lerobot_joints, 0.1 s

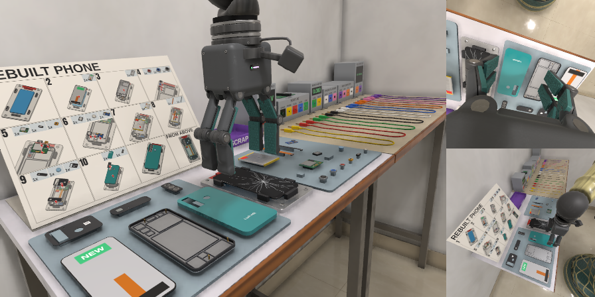R joints 144 21 51 106 -43 -69 60, 642 2 1003, 0 0 -100, 2 100 0, 87. Torso joints 442. Camera 370 319 1140, 67 -69 -29, -73 -68 -7
{"j1.pos": 143.7, "j2.pos": 20.7, "j3.pos": 51.5, "j4.pos": 106.1, "j5.pos": -42.9, "j6.pos": -69.4, "j7.pos": 59.6, "grip.pos": 78, "t1.pos": 441.9}

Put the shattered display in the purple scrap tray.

{"j1.pos": 142.1, "j2.pos": 23.2, "j3.pos": 48.8, "j4.pos": 105.6, "j5.pos": -45.8, "j6.pos": -68.9, "j7.pos": 56.8, "grip.pos": 78, "t1.pos": 442.1}
